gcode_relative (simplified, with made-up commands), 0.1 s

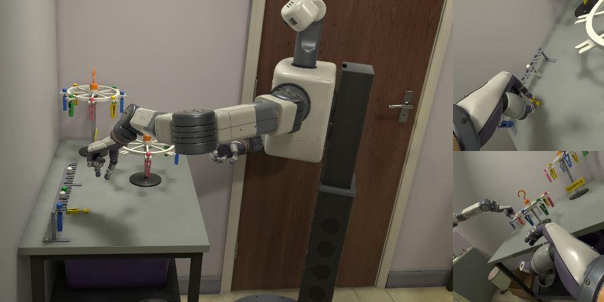R 292 -115 74, -15 97 -20, 97 19 18, 44, tips 15 17 124, 24 76 125, 7 76 126, -10 40 66, -21 39 60. L 578 285 125, 5 6 -100, -99 14 -4, 6, tips 15 -31 125, 15 -60 127, 6 -44 74, -10 -40 66, -22 -39 60. Base. Camera -23 1523 748, 17 -92 -36, -97 -22 10

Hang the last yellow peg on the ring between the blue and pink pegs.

T1 G91 G1 X0.0 Y0.0 Z0.0 A0.0 B0.0 C0.0 S43.3
T2 G91 G1 X0.9 Y1.2 Z-4.4 A2.4 B-1.5 C-3.2 S17.2
